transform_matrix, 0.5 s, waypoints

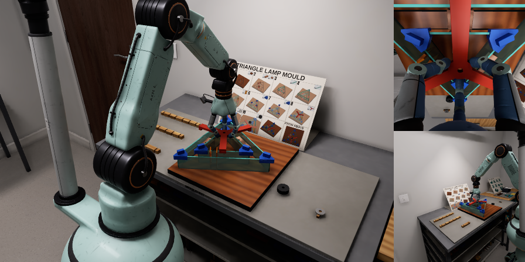R 441 7 133, 0 -1 -100, 87 -50 0, 39, tips 0 -26 147, 25 14 147, -24 14 146. Base. Camera -403 -551 756, 66 54 -52, 61 -79 -5
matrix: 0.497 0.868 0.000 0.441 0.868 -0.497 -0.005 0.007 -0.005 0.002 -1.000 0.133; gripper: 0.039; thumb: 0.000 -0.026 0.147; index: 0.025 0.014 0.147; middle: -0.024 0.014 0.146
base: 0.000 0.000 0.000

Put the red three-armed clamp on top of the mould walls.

matrix: 0.504 0.864 0.000 0.441 0.864 -0.504 -0.005 0.007 -0.005 0.003 -1.000 0.110; gripper: 0.024; thumb: 0.000 -0.016 0.144; index: 0.013 0.006 0.142; middle: -0.013 0.008 0.142
